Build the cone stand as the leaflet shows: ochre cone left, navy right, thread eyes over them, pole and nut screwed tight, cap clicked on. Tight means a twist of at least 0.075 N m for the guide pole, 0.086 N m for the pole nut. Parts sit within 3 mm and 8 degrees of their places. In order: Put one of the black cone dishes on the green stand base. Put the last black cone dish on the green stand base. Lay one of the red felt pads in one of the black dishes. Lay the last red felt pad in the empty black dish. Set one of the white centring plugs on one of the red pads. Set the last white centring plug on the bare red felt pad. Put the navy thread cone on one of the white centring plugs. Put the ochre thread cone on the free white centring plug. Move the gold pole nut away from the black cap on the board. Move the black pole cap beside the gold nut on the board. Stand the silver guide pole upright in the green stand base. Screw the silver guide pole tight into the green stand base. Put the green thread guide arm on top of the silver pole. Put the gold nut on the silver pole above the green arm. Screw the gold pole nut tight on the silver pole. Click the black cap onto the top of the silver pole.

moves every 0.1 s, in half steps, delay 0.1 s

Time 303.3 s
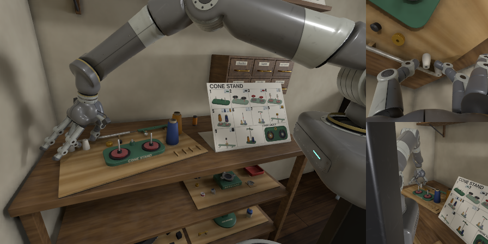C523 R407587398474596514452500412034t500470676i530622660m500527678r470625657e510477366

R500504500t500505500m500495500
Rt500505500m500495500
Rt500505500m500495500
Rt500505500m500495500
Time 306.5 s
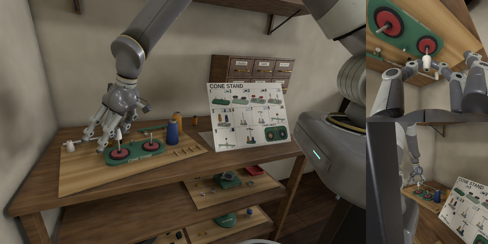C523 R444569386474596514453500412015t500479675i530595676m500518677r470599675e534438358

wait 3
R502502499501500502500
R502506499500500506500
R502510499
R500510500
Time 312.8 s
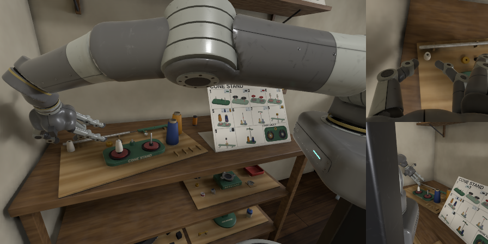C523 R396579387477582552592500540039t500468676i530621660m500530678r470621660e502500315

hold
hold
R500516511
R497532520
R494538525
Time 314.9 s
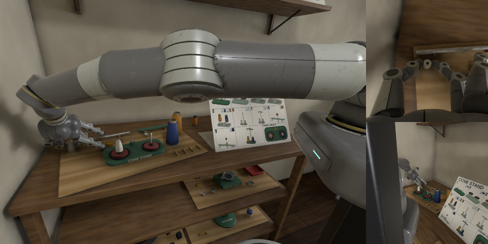C523 R394589394477582552592500540016t500480675i530613667m500519678r470612668e500509324

hold
R502496499i500495503r500497502
R510476492500502500500i500494504
R521450488500504500500
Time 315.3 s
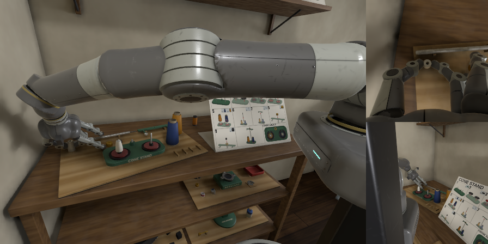C523 R395589394478582552592500540016t500480675i530606671m500519678r470608670e500508324

R535422492503508501500
R549408500504514501500e521440438
R560406507504516501500i500501499e522440441
R570414512504518501500
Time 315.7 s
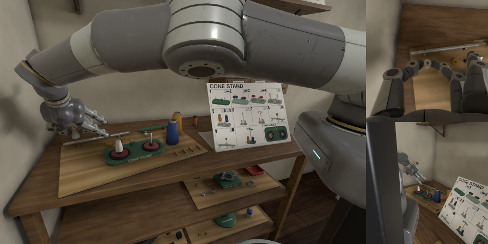C523 R403571393480581555594501534016t500480675i530602674m500519678r470607671e503496313

R586432515504522501500
R598454514504526499500i500498501
R605476514503526497500
R610490517501526497500
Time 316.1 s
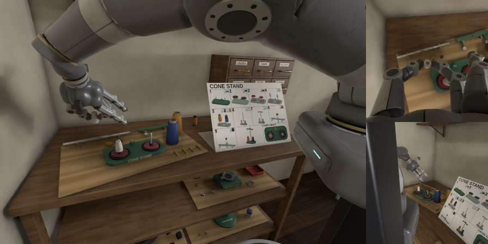C523 R423559396488580559598501518016t500480675i530603673m500519678r470607671e509484300

R613500515499526498500
R613504515499526496500
R611508514499526496500
R608508513499526498500
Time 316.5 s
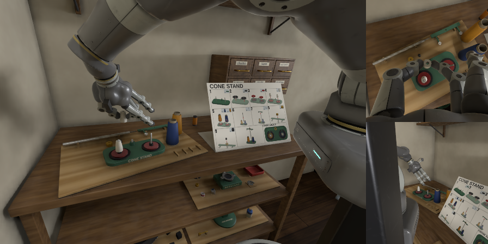C523 R448559399499580560600501500016t500480675i530601674m500519678r470607671e515478291

R599514510497520499500
R582520510495514498500
R553530507495510498500
R527534503496504499500
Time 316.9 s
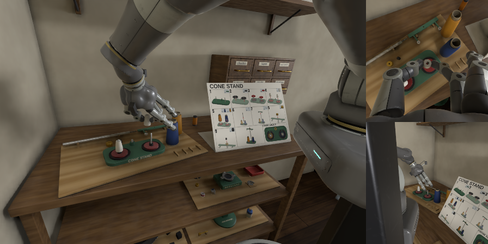C523 R467562401507582557599500487016t500480675i530601674m500519678r470607671e519475287

R511530500
R503520501
R500514500
R499510498
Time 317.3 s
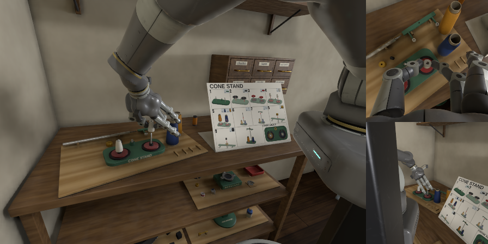C523 R470568401508583556599500487016t500480675i530601674m500519678r470607671e518476287

hold
hold
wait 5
R500504500
R500508500
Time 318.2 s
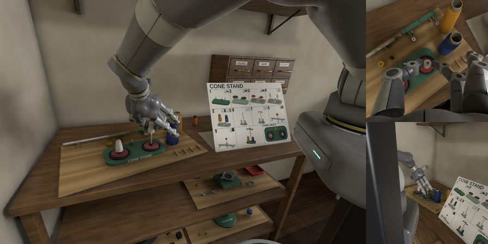C523 R470569401508583556599500487016t500480675i530601674m500519678r470607671e518477287

R501510502
R501510502
hold
hold
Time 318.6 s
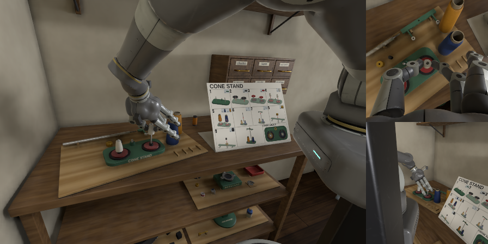C523 R470571401508583556599500486016t500480675i530601674m500519678r470607671e518478287

R500500500
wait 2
R500518500
R500536500
R498544501
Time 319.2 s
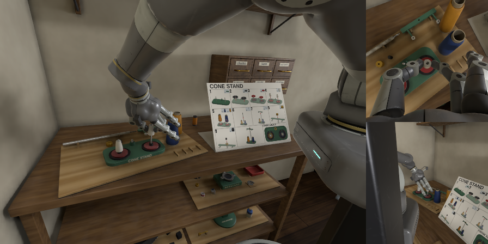C523 R470573401508583556599500486016t500480675i530601674m500519678r470607671e517479288

R500540500t500508497i500499500m500487495
R500526500t500503499m500496499
R500510500t500499500i500501500m500501500
Rt500498500i500501500m500502500
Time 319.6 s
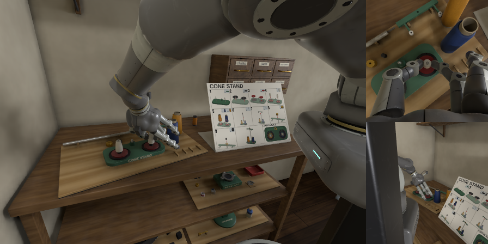C523 R469581401508583556599500486016t500480675i530600674m500519678r470607671e515484288

Rt500497500m500503500
Rt500496500m500504500
Rt500487500i500511493m500511500r500509494
Ri500513492r500510493
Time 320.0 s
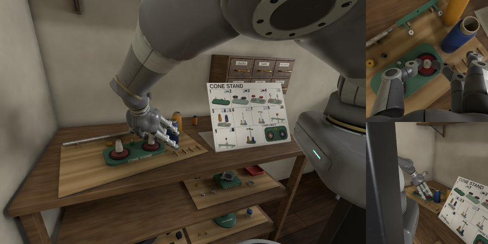C523 R469581401508583556599500486022t500477676i530601674m500523678r470607671e515484288

Rt500491500i500513491r500509493
Ri500511492r500508494
Rr500508493
Ri500508494r500511491
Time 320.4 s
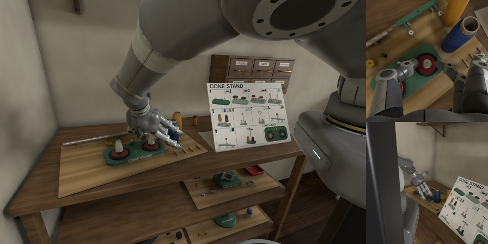C523 R469581401508583556599500486043t500466676i530613667m500532678r470615665e515483288

hold
R500496500i500505496r500505496
R500474500i500505496
R503450501498500501500t500496500i500505496m500504500
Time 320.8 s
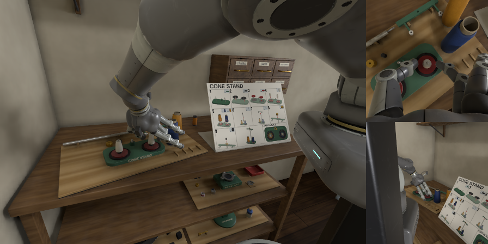C523 R469581401508583556599500487043t500466676i530620662m500532678r470625657e515483288

R517430513485500501500t500493500i500503497m500507500
R536420530473500503500t500493500r500502498e514394563
R554428547460502506500e510392594
R565446553449502505500e508400624
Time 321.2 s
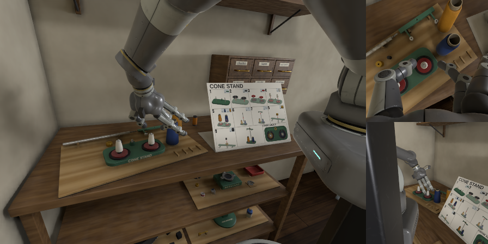C523 R473567404506588547599500487053t500461676i530624658m500538678r470623659e518468294

R561460553449500505500e516404643
R552470545456500507500
R539478533468500505500
R527488522476500504500
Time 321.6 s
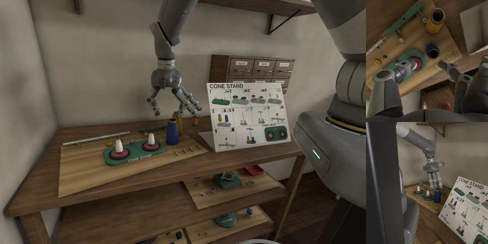C523 R486558414502599514599500486057t500459676i530625657m500539678r470623659e522448321

R518498515484500502500
R515504512490500501500
R508508504494500500500
R503508501
